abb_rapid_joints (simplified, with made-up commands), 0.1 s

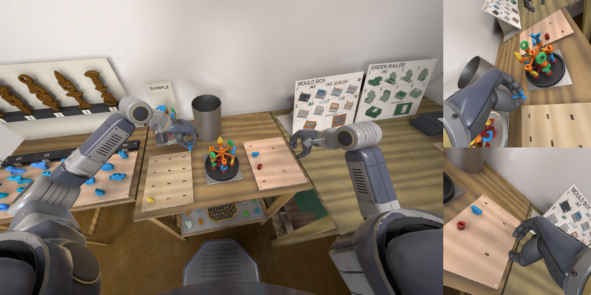R joints 79 47 -65 112 49 -86 4, 454 -328 113, 0 0 -100, 99 13 0, 33, tips 15 23 124, 24 71 125, 7 71 125, -10 40 66, -21 39 60. L joints 46 66 -71 96 78 -75 -18, 495 109 130, -1 0 -100, -49 87 1, 4, tips 15 -39 124, 24 -58 125, 7 -58 125, -10 -42 56, -22 -41 51. Torso joints 639. Base. Head -3 52. Camera 109 -4 594, 62 -3 -79, -5 -100 0
T_ROB_R: MoveAbsJ [78.8,47.1,-65.5,112.0,49.3,-85.6,4.0], v10, fine, tool0;
T_ROB_R: g_MoveTo 33.1;
T_ROB_R: Set_thumb [14.7,22.8,124.0];
T_ROB_R: Set_index [23.9,70.8,125.0];
T_ROB_R: Set_middle [6.5,71.0,125.1];
T_ROB_R: Set_ring [-9.7,40.1,66.2];
T_ROB_R: Set_little [-21.1,38.8,59.9];
T_ROB_L: MoveAbsJ [45.6,65.7,-71.2,96.2,77.7,-74.7,-17.7], v10, fine, tool0;
T_ROB_L: g_MoveTo 3.7;
T_ROB_L: Set_thumb [15.3,-39.0,124.1];
T_ROB_L: Set_index [23.7,-57.9,125.3];
T_ROB_L: Set_middle [6.8,-57.5,125.0];
T_ROB_L: Set_ring [-10.0,-42.3,55.9];
T_ROB_L: Set_little [-21.7,-41.4,50.7];
Set_torso [639.2];
Set_base [0.0,0.0,0.0];
Set_head [-3.0,51.6];

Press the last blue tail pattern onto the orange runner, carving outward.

T_ROB_R: MoveAbsJ [78.9,47.1,-65.4,112.0,49.3,-85.6,4.0], v10, fine, tool0;
T_ROB_R: g_MoveTo 32.8;
T_ROB_R: Set_thumb [14.8,22.6,124.1];
T_ROB_R: Set_index [23.9,70.9,125.0];
T_ROB_R: Set_middle [6.8,70.8,125.0];
T_ROB_R: Set_ring [-9.7,40.1,65.9];
T_ROB_R: Set_little [-20.9,38.8,59.9];
T_ROB_L: MoveAbsJ [37.3,69.9,-68.5,87.6,90.1,-79.4,-36.0], v400, fine, tool0;
T_ROB_L: g_MoveTo 0.0;
T_ROB_L: Set_thumb [16.3,-51.8,119.9];
T_ROB_L: Set_index [22.6,-51.6,123.3];
T_ROB_L: Set_middle [6.2,-50.9,122.1];
T_ROB_L: Set_ring [-10.1,-42.8,55.8];
T_ROB_L: Set_little [-21.0,-40.7,51.0];
Set_base [0.0,0.1,0.0];
